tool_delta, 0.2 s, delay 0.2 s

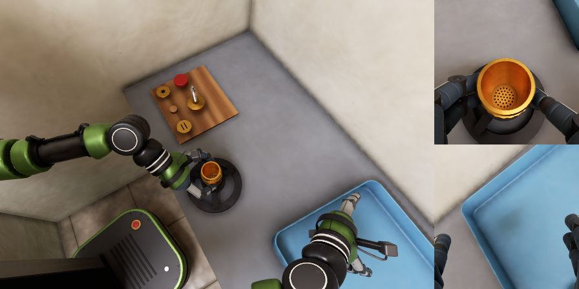R 268 549 38, 67 74 11, -7 21 -98, 126, tips 0 -75 146, 12 74 147, -12 74 147. L -51 608 189, 63 76 14, 19 2 -98, 47, tips 0 31 144, 12 -33 146, -12 -32 146. Base. Camera 1522, -5 91 41, 100 5 0

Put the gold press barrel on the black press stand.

R500500501500500500500 L500494501437502574485t500461483i500536487m500536487 B500500500
